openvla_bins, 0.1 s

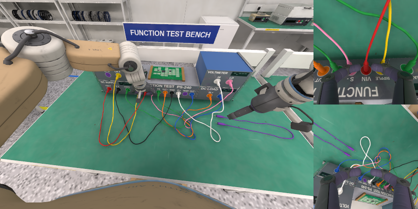R 277 35 371, -11 41 91, -92 30 -25, 19, tips 0 -18 130, 0 17 130. L -71 -62 629, 5 24 97, -100 -7 6, 22, tips 0 20 130, 0 -18 131. Base. Camera 1349, 0 -64 -77

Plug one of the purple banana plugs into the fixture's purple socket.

128 128 128 128 128 128 38 128 128 128 128 128 128 126 129 112 126 126 128 39 128 127 128 128 129 129 128 128 128
